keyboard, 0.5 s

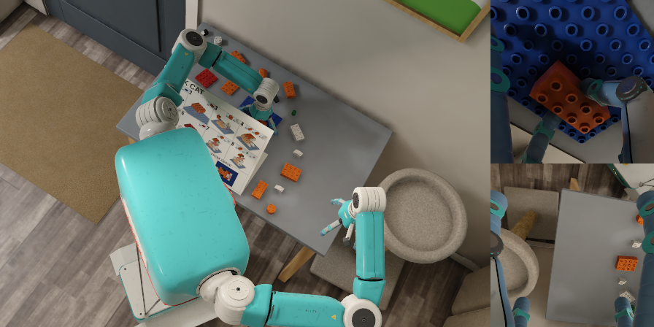R 450 1421 425, 0 100 0, -40 0 92, 126, tips 0 -73 123, 72 0 123, 0 72 123, -72 0 123. L 238 1706 895, 0 100 -1, 58 0 81, 25, tips 0 18 122, 81 0 120, 0 -20 122, -84 0 118. Base. Camera 1732, 10 92 39, 99 -11 0

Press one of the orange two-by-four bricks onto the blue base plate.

L> f16 w1 x15
